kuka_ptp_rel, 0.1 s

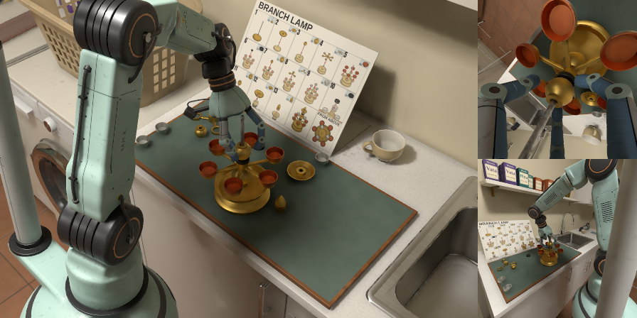R joints -16 7 115 -28 67 11, 360 -4 170, -9 -44 -89, 93 28 -23, 56, tips 0 -36 147, 31 18 147, -32 18 147. Torso joints 291. Base. Camera -315 -627 1014, 53 49 -69, 68 -73 0

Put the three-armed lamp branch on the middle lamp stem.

PTP_REL {A1 -1.04, A2 -0.19, A3 -1.24, A4 0.47, A5 1.68, A6 0.15}
GRIP(54.7)
SET_thumb({thumb_x 0.0, thumb_y 2.5, thumb_z 0.0})
SET_index({index_x -1.9, index_y -1.5, index_z 0.0})
SET_middle({middle_x 2.4, middle_y -1.5, middle_z 0.0})
